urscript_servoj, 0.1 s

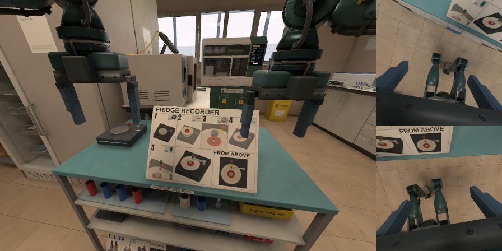R joints 152 39 -120 100 -44 97 -128, 372 -187 287, 0 0 -100, 0 -100 0, 110. L joints 153 33 -120 93 -40 99 -130, 381 166 316, 0 0 -100, 0 -100 0, 110. Torso joints 251. Base. Camera 121 -1 414, 91 -1 -41, -1 -100 0
servoj([2.6500, 0.6815, -2.0857, 1.7516, -0.7609, 1.6945, -2.2405]) # right
rq_move(0) # right
servoj([2.6655, 0.5750, -2.0876, 1.6198, -0.7022, 1.7272, -2.2709]) # left
rq_move(0) # left
set_torso([0.251])
set_base([0.000, 0.000, 0.0000])

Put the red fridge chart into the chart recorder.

set_base([0.007, -0.031, 0.0228])
